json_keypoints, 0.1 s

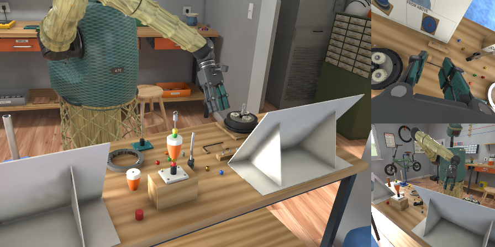R 695 182 155, 55 -2 -83, -5 -100 0, 40. Camera 1502 -578 613, -72 54 -44, 58 81 5
{"arm": {"points": [628.5, 185.3, 255.5, 696.2, 212.3, 155.5, 693.2, 152.5, 155.3]}}

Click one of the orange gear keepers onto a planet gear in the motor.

{"arm": {"points": [626.7, 127.2, 255.6, 694.9, 148.6, 155.1, 689.2, 92.0, 155.3]}}
